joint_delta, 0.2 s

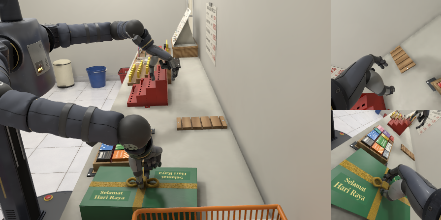R joints 79 63 -90 59 128 -80 -96, 532 -441 63, 0 0 -100, 7 100 0, 20, tips 15 29 124, 23 63 125, 6 64 125, -10 41 57, -22 41 51. L joints 88 32 -82 104 55 -85 71, 580 78 192, 0 -1 -100, -100 0 0, 66, tips 15 -6 124, 24 -87 125, 6 -87 126, -10 -41 66, -21 -39 60. Torso joints 614. Base. Camera 629 -1097 535, -4 92 -38, 100 2 -4

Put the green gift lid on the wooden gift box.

R513506505509495489516485t501511497i499494498m499496499r499501499l500500499 L500501500501499500501499t500500500i500500500m500500500l500500500 B500500500
